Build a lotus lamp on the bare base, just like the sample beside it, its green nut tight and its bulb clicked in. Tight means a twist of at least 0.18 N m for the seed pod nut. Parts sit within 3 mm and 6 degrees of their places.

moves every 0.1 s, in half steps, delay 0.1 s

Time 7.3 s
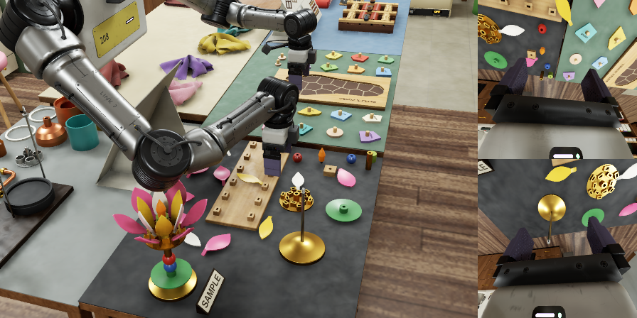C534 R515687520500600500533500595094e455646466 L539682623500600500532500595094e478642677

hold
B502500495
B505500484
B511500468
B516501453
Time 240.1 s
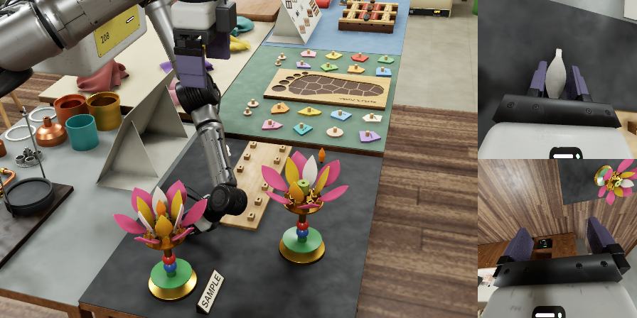C534 R483586436500600500532500595094e410570416 L449741529425562523530500595036e464669586

L522426493490502490500
L536412487481506483500
L551402482475510479500
L561398478471512473500
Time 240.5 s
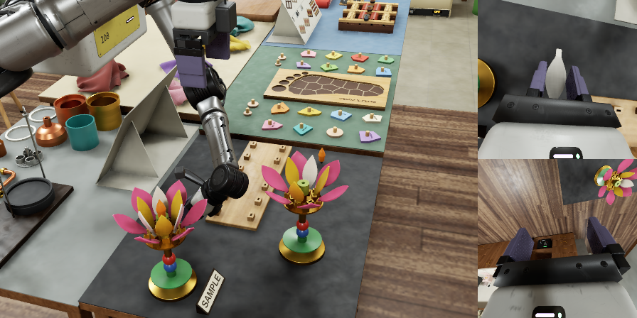C534 R483586436500600500532500595094e410570416 L455724527432571519533507594036e471669597

L567400476469512471500
L571402475471514471500
L575404473473514469500
L579408469473516467500e564454498
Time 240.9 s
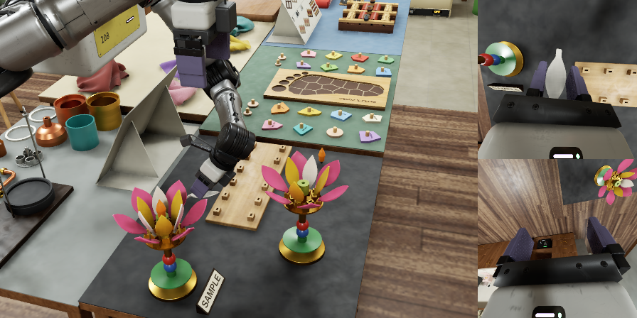C534 R483586436500600500532500595094e410570416 L469702522451587507545518587036e483663600

L583414469475516467500
L589418469475516467500
L593424465477518465500
L599430464479518465500
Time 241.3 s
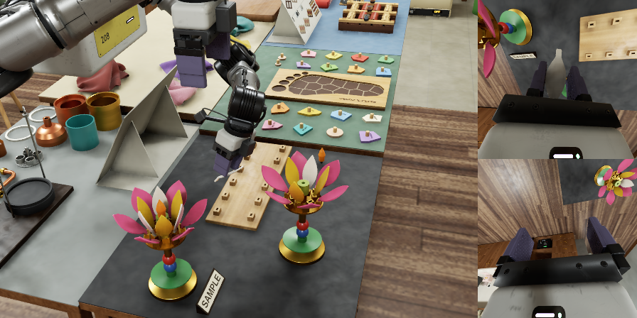C534 R483586436500600500532500595094e410570416 L488684516475597494560521577036e496652598

L605440462481516463500
L611454462481516463500
L613474460483518461500
L616492458485518461500
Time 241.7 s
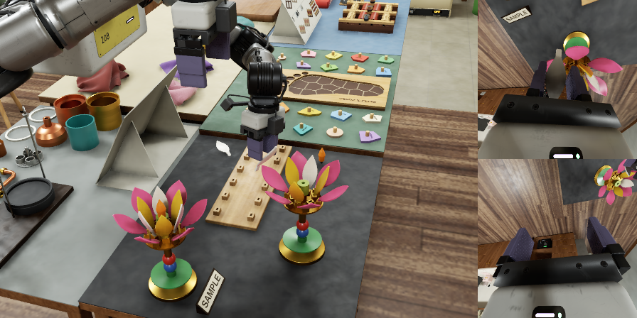C534 R483586436500600500532500595094e410570416 L512672507500598482574512566036e504641595

L601516464487514468500
L581538473491510476500
L549550484495506486500
L520548493498502494500
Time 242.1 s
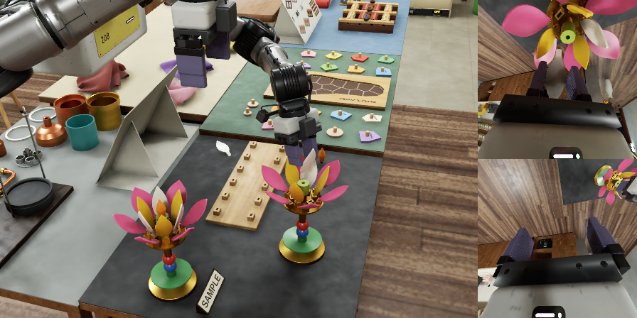C534 R483586436500600500532500595094e410570416 L532676500519595474582500558036e505638592

L504532498
L498512500
hold
hold
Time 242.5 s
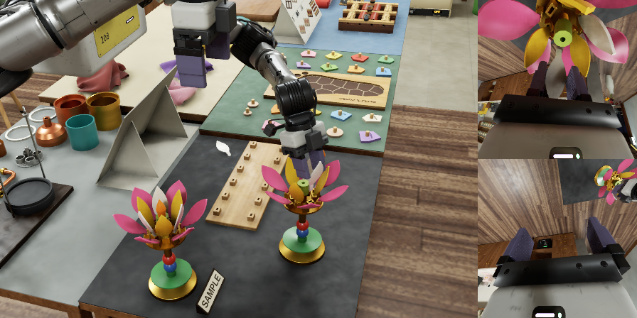C534 R483586436500600500532500595094e410570416 L533682500520594473582499557036e504639592

hold
hold
L500516502496502498500e502502508
L498528504494504496500
L498532504
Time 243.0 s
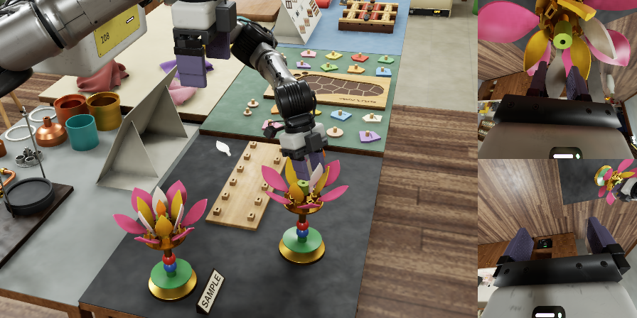C534 R483586436500600500532500595094e410570416 L533685500521593471583499556036e504640593

L500526500498502500500
L500514498
L500504500
hold
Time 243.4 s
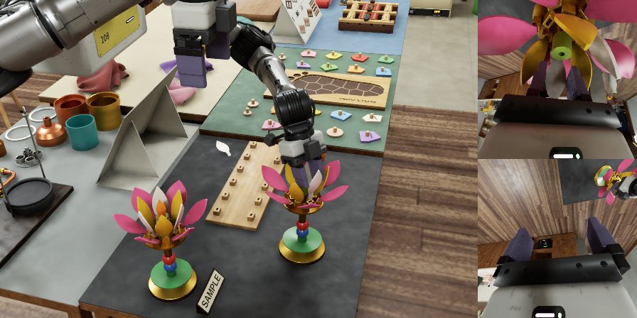C534 R483586436500600500532500595094e410570416 L533688500521593470583499555036e503642593

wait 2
L500500500
L500502500
L500508500
L500510500
L500512500
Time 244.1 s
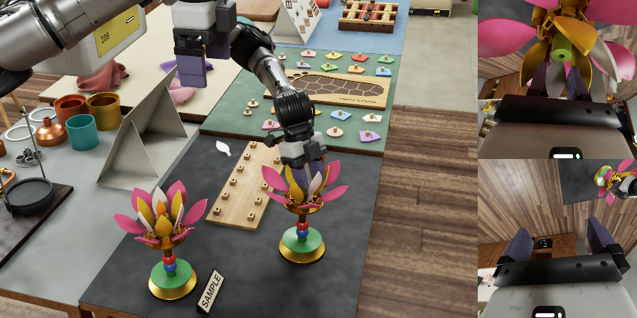C534 R483586436500600500532500595094e410570416 L533690500521593470583499555036e503642593

L500512500
L500512500
L500512500
L500512500
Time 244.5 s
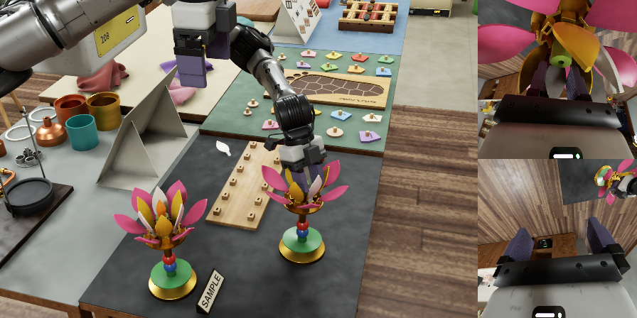C534 R483586436500600500532500595094e410570416 L533692500521593470583499556036e502643593

L500510500
L500506500
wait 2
L500502500500500500510
L500502500500500500504
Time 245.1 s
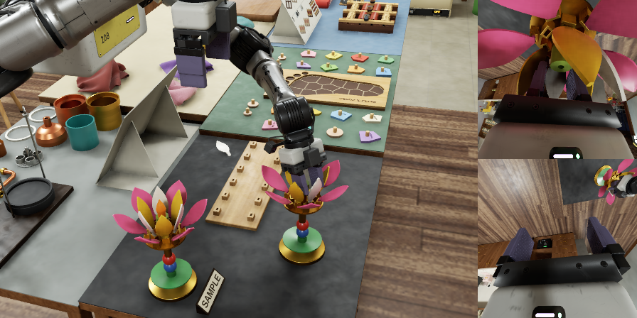C534 R483586436500600500532500595094e410570416 L533693500521593470583499555036e501643593

hold
hold
hold
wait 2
L494478508
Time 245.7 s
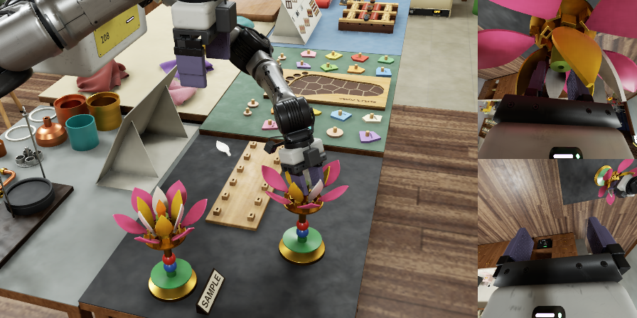C534 R483586436500600500532500595094e410570416 L533693500521593470583499555039e501643593

L487452518
L481434535
L474432553502502502500
L463448581
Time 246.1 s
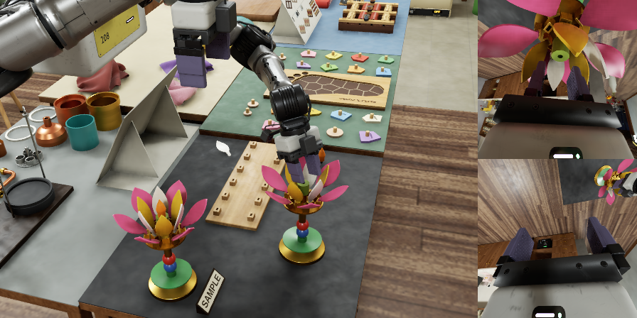C534 R483586436500600500532500595094e410570416 L530683506521593470583499555040e505642602

L456468601502502502500e512502603
L452492614504504502500
L452508614504504502500
L452522614504504502500
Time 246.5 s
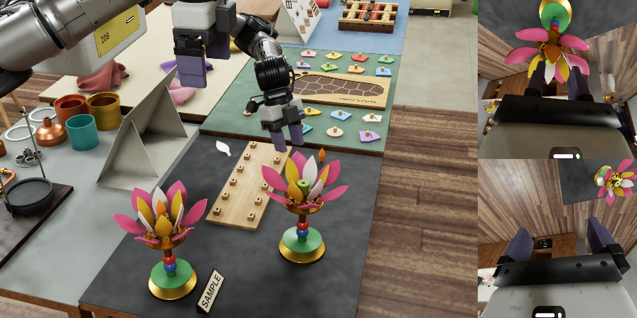C534 R483586436500600500532500595094e410570416 L520677528520594471585499553040e505644625

L454532614504504502500
L456540613
L456546609502502504500
L456550607504504504500
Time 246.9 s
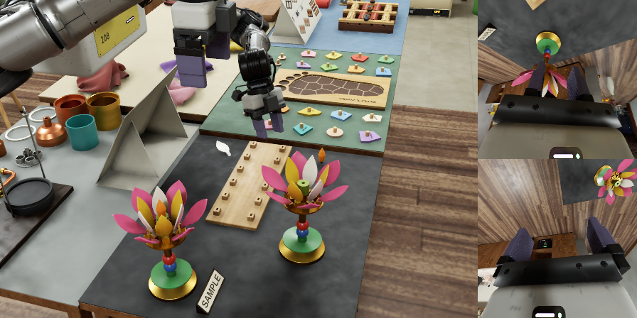C534 R483586436500600500532500595094e410570416 L510684552518594472586499552040e498645649

L458554607504504502500
L458558603502504502500
L460562601502504502500
L462566599502504502500e455472578
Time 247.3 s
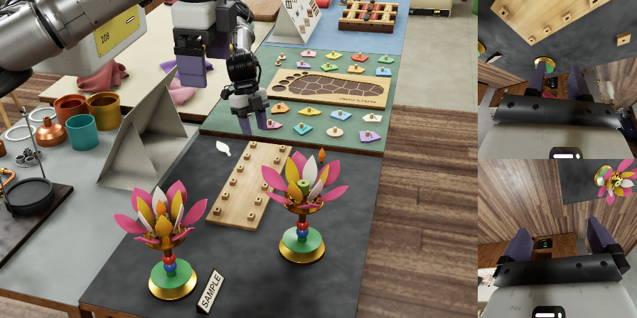C534 R483586436500600500532500595094e410570416 L500696574515595474587500549040e486642670

L463570597504504502500e455470570
L463572595e456474560
L463576593502502502500
L465578591502504502500
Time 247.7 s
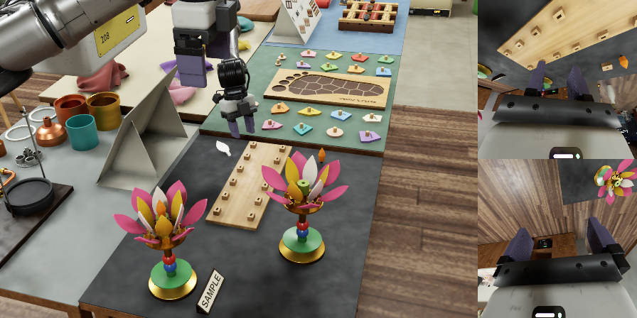C534 R483586436500600500532500595094e410570416 L492712595514596475588500547040e477636683

L467580585502504502500
L469580577504502502500
L474576565
L482564545502502500500
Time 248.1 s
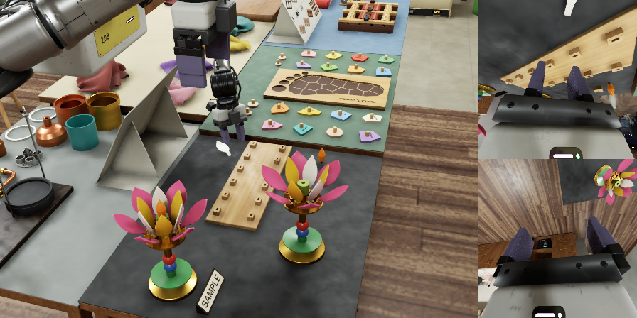C534 R483586436500600500532500595094e410570416 L485729613512597477589500545040e470635688

L489548528
L496526514
hold
L500500500
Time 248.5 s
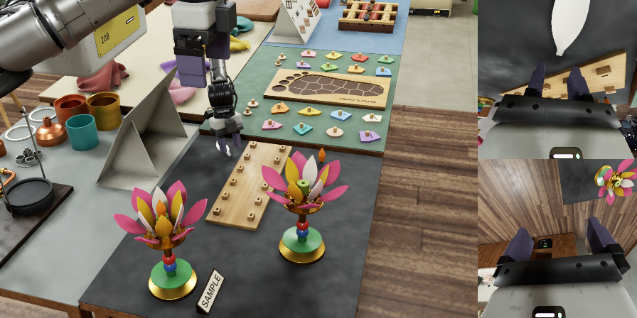C534 R483586436500600500532500595094e410570416 L483738619511597477590500544040e468637688

hold
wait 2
L500502500500500500479
L500506498
L500508498
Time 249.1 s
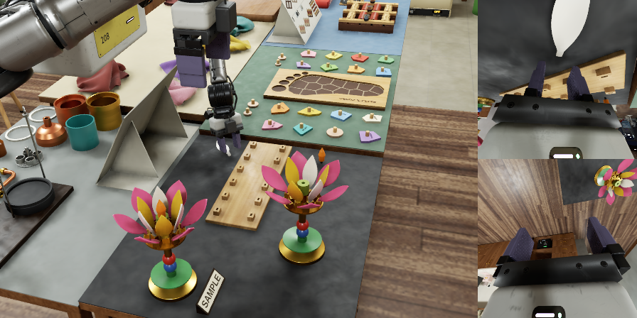C534 R483586436500600500532500595094e410570416 L483738618511597477590500544040e468638688

L500506500
L500506500
L500508500
L500510498498500500500
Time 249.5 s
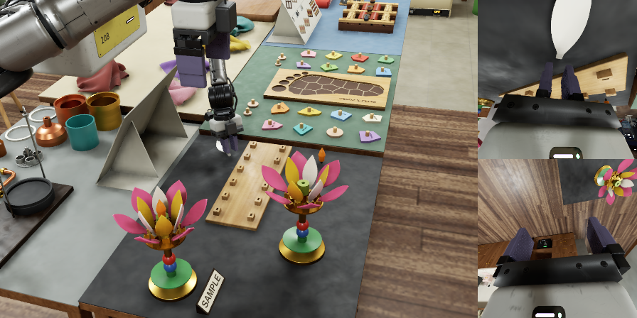C534 R483586436500600500532500595094e410570416 L483740618511597477590500544019e468639687

L500512500
L500518500
L500520500
L500514500
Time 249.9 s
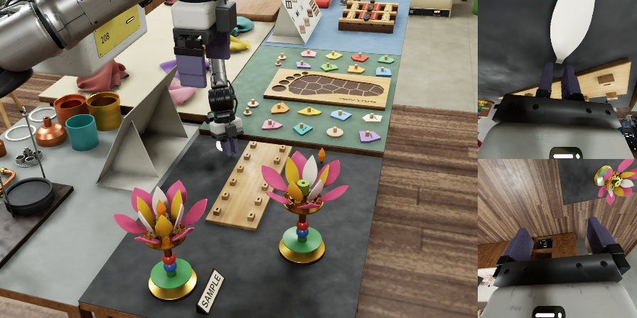C534 R483586436500600500532500595094e410570416 L483743618511596476590500544019e468641686

hold
hold
L500500500
L500500500500498500489
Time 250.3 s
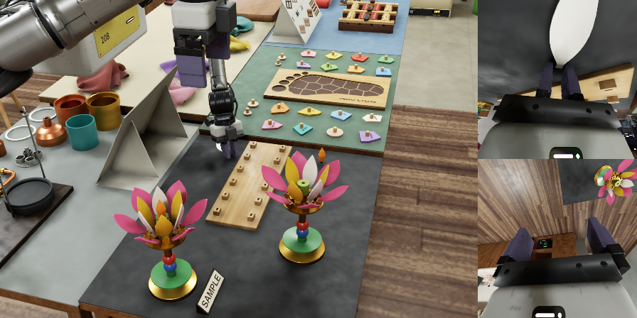C534 R483586436500600500532500595094e410570416 L483744618511596476590500544019e468641685

hold
hold
hold
hold
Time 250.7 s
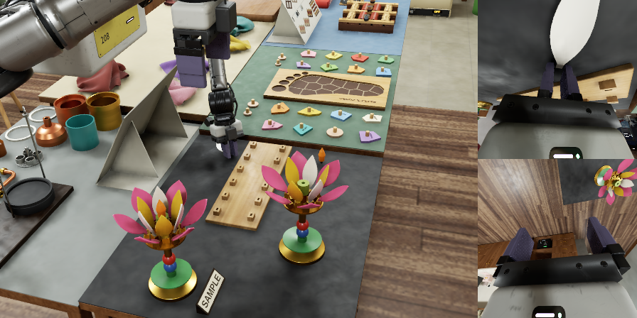C534 R483586436500600500532500595094e410570416 L483744618512596476589500545010e467641685

hold
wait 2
L500476500502504500500
L498450500502510500500
L494434500504530500500
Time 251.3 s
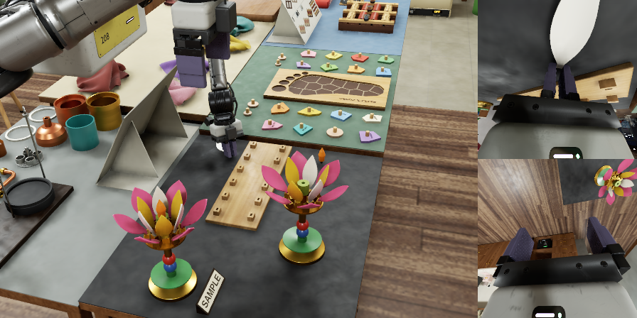C534 R483586436500600500532500595094e410570416 L483741618511597477590500543009e468638687

L484430497508552500500
L470432493508564500500
L454438490508570502500
L436456486506572502500e520480499
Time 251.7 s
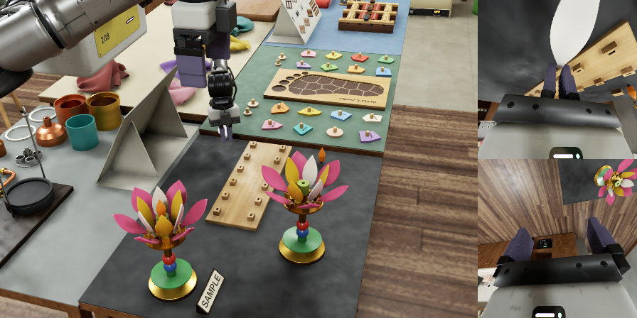C534 R483586436500600500532500595094e410570416 L478726617502598479600499505009e473628690

L427476483502572502500e516496491
L423500481500572504500
L425522483500572504500
L436544486498572506500
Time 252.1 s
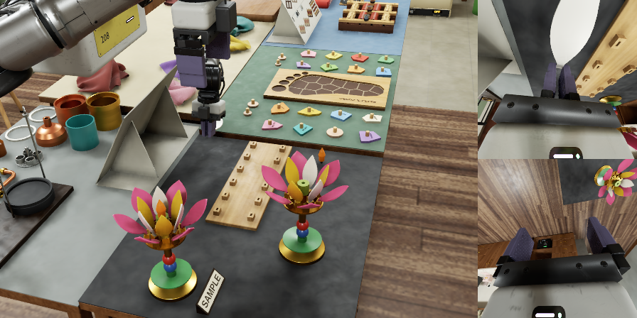C534 R483586436500600500532500595094e410570416 L462722614490598483588501452009e476631687

L452560490494572506500
L470568495492564506500
L484566497494554506500
L494554498496532504500
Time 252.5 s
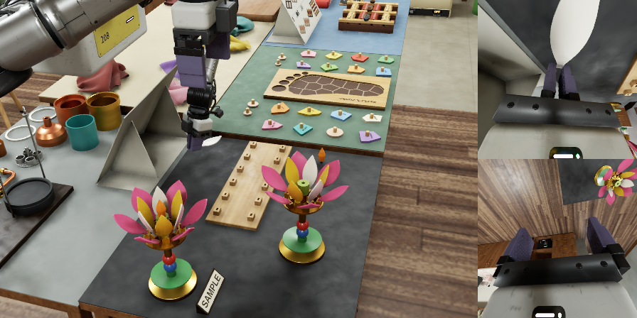C534 R483586436500600500532500595094e410570416 L453736612478597487554501416009e481640677

L498538500498512502500
L498526502500502500500
L500516502
L500508498
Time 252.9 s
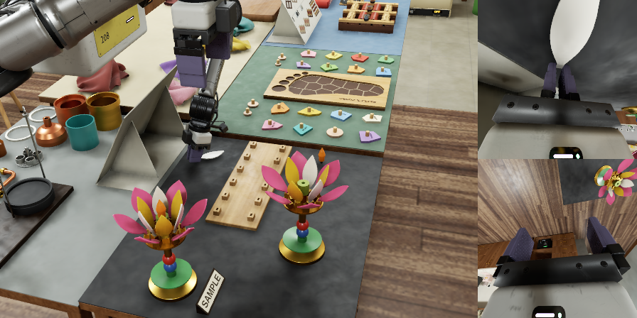C534 R483586436500600500532500595094e410570416 L452744612476596488545500411009e481643674

hold
hold
hold
L500500500500500500538
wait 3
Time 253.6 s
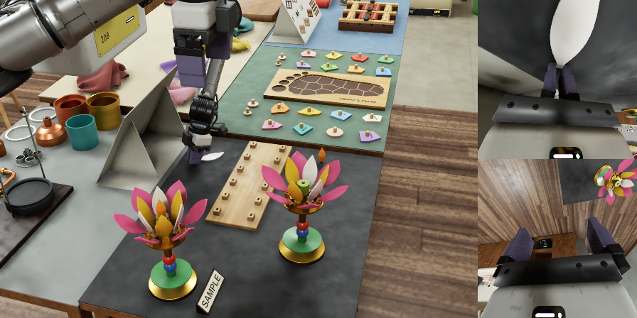C534 R483586436500600500532500595094e410570416 L452744612476596488545500411009e481643674

hold
hold
hold
hold
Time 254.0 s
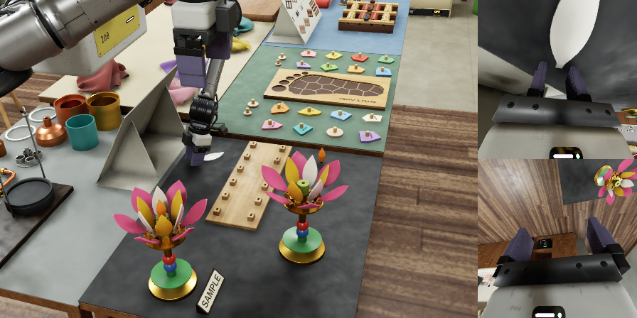C534 R483586436500600500532500595094e410570416 L452744612476596488545500411044e481643674

hold
hold
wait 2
L506480502502494502500
L510460504504484504500
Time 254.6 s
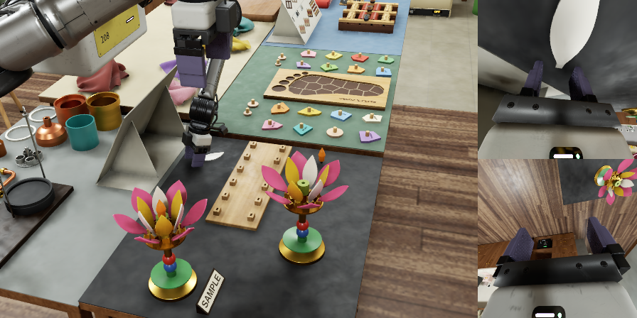C534 R483586436500600500532500595094e410570416 L452743612476596488547501412047e481642674

L510462506506466510500
L506472504509448518500
L504478502513438522500
L504478502515434523500
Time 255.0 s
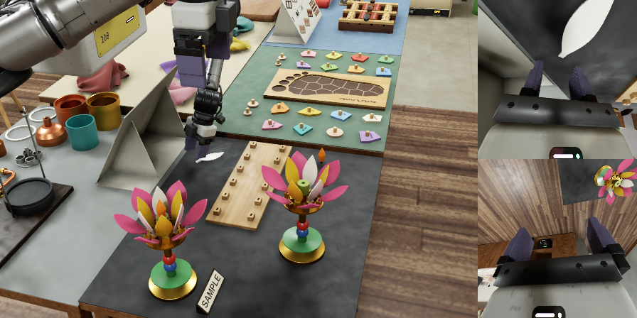C534 R483586436500600500532500595094e410570416 L454736613469594485573513433047e480638679

L504478502519432525500e498486514
L504480502521434527500
L508480502521434527500
L506480504523434527500
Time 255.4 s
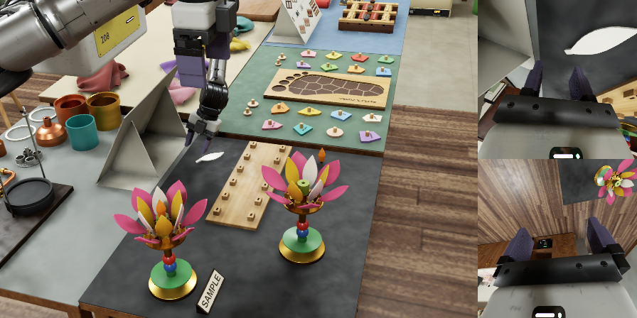C534 R483586436500600500532500595094e410570416 L455731613460590481591536481047e479635683

L508480504523436527500
L510482504525438529500
L512484506527438531500
L514488506529440531500
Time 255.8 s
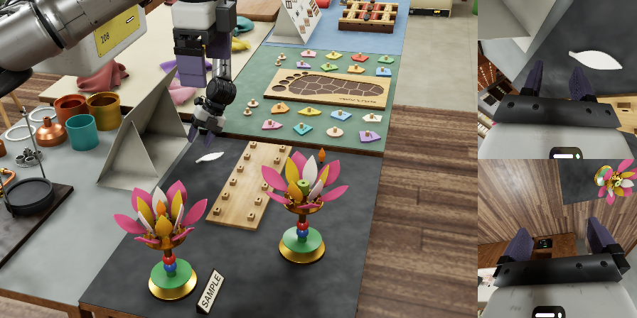C534 R483586436500600500532500595094e410570416 L457727614451584476578554532047e478632685

L516496509531442531500
L516504509533442531500
L516510507533442531500
L514512506535444533500e506508490
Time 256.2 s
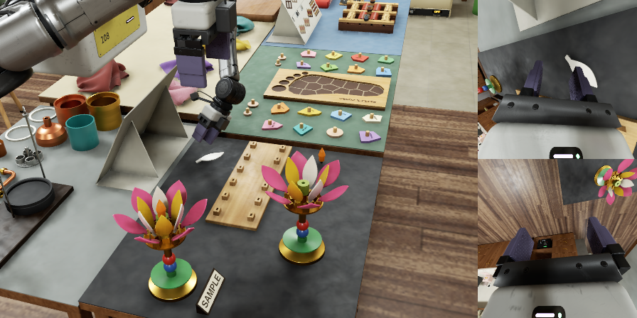C534 R483586436500600500532500595094e410570416 L461727616443578472540556573047e477633685

L512514504537446533500e508510486
L512514504537448533500e506512486
L508516504539448535500
L508518504541450535500
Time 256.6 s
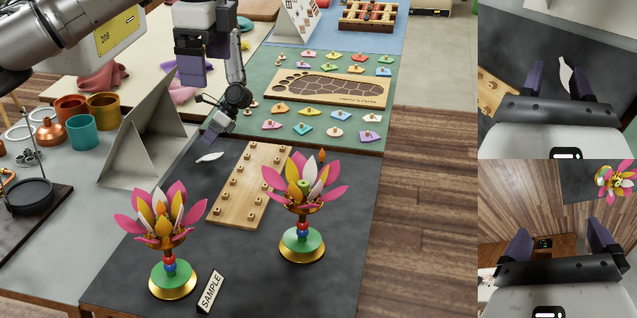C534 R483586436500600500532500595094e410570416 L463730617436570468493536593047e479635682

L506516504539456533500
L506516502535462529500
L504516502527470523500
L504516502519478517500
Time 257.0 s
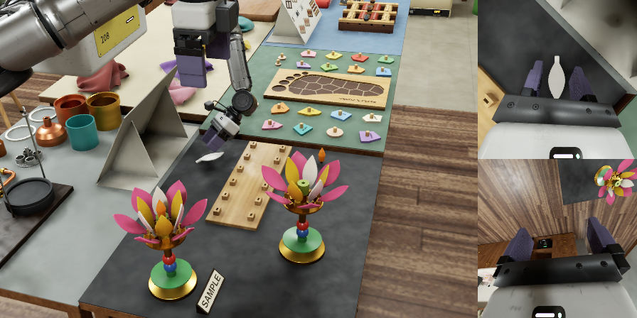C534 R483586436500600500532500595094e410570416 L464734618430563466460506592047e479639679

L502510502512490508500
L502504500504498502500
hold
L500500500
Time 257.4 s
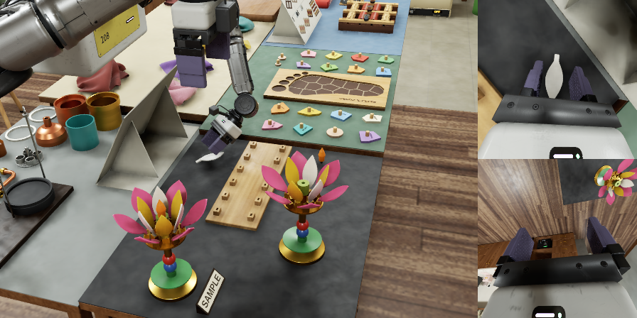C534 R483586436500600500532500595094e410570416 L465735618429562466456499590047e479640678

L498502500
L500514500
L500526500
L500530498498498498500
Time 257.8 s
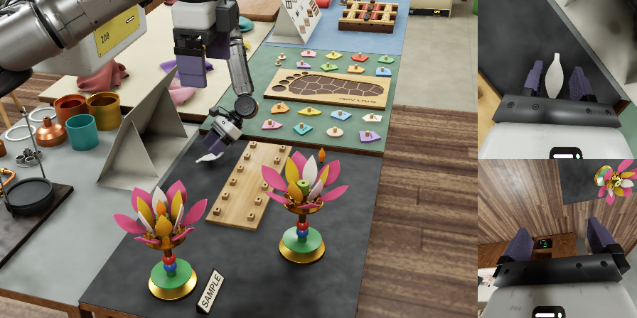C534 R483586436500600500532500595094e410570416 L465738618430562466456500590047e479642676

L498526500
L498514502500500500500
hold
hold
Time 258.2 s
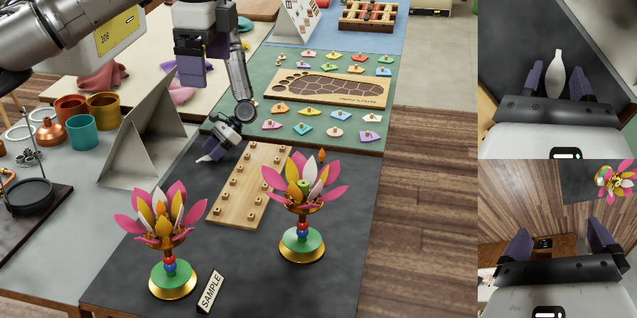C534 R483586436500600500532500595094e410570416 L465742618430562465455500589047e478644675

L500500500
L500500500500500500482
hold
hold
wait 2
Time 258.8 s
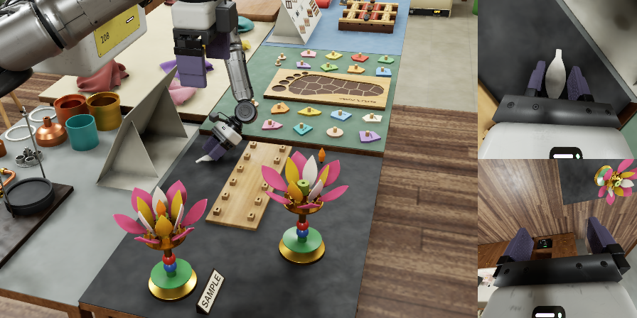C534 R483586436500600500532500595094e410570416 L465742618430562465455500589036e478644675

hold
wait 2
L502474496
L504446490498504498500
L515424479488514490500
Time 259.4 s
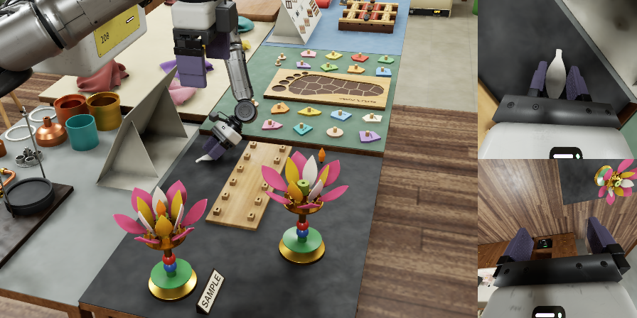C534 R483586436500600500532500595094e410570416 L465738617430562465456501590036e479641677

L521414459475526481500e525454519
L528410445465540475500
L530410439459550471500
L532412437457554468500
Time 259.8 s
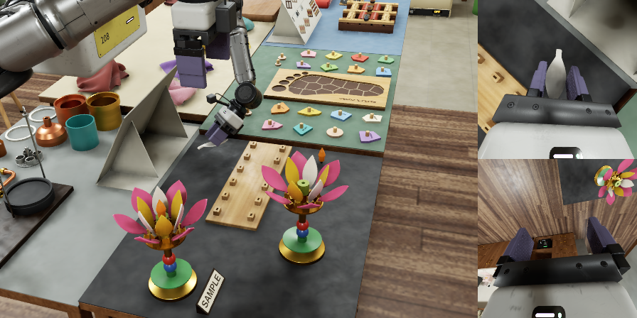C534 R483586436500600500532500595094e410570416 L470719608433567468480525595036e485632680

L534416435457554468500
L534420431457556470500
L535422427459556473500
L537424425461558473500
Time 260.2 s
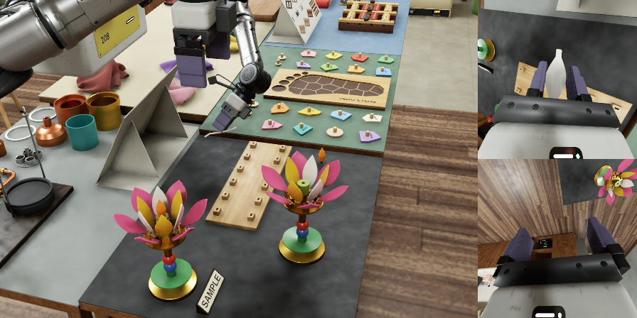C534 R483586436500600500532500595094e410570416 L477701594437573473527553580036e492629675

L539426423461560473500e550490448
L539430421463560473500e552488440
L541432419463560475500
L541436417465562477500
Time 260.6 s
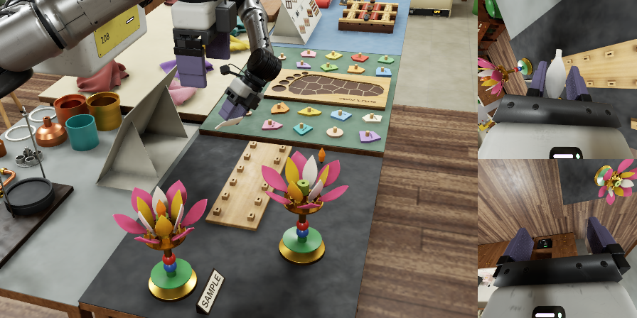C534 R483586436500600500532500595094e410570416 L486685577443579479568561541036e503627663

L541442415467564477500
L543446413467564477500
L545450412467564479500
L547454408469564479500
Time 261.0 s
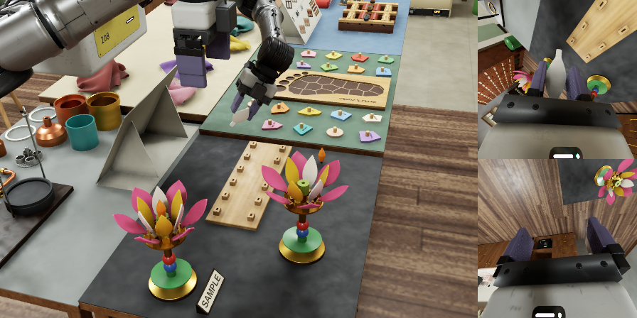C534 R483586436500600500532500595094e410570416 L495672558448584485585551488036e512625644

L547460406471566481500
L547468404471568481500e526476393
L548476402471568481500e518476391
L550488402473568483500e508480386
